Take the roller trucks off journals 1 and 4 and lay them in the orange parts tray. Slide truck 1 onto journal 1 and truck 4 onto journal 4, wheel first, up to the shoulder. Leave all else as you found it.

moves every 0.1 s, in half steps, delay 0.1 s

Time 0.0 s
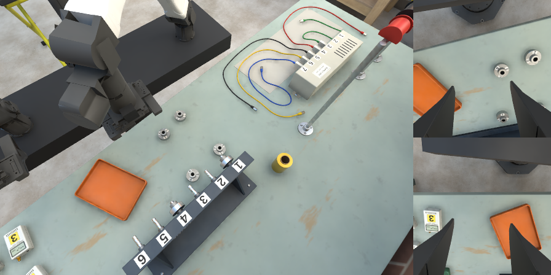C567 R389616283500600500578500562075 L448626323500600499579500561075

hold
R508500503498500498500 L508500503500496500500
R522502506494500496500 L521498510500492500500
R544508508489498489500 L542498522498484500500
R567512512483498485500 L565498534498474500500
R589516516478498480500 L584498547500466500500
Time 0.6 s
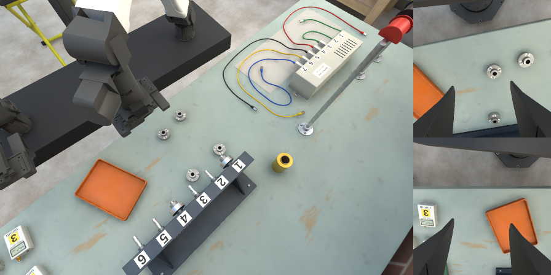C567 R396617284505600495578499563075 L454626325500600499574500567075

R607516519474498478500 L598498556500460500500
R615518520474498476500 L603500561500458500500
R615520520474496476481 L601502561500458500500
R615524522474496478500 L599502559500460500500
R614524524474498478500 L600502557498458502500
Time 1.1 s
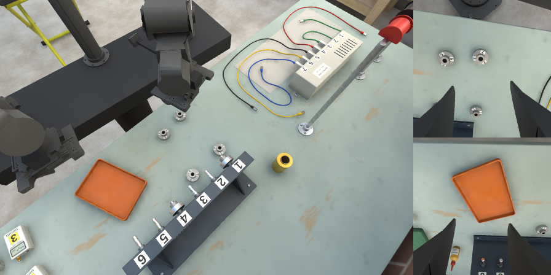C567 R423621289525593474576497565060 L478626339501600500547500588075

R616522524472498476500 L602502557498458502500
R617518522472498476500 L602500557500458500500
R619516522472496476500 L601500559500460500500
R619518522472496476500 L603500559500458500500
R618516524472498476500 L603500559500458502500
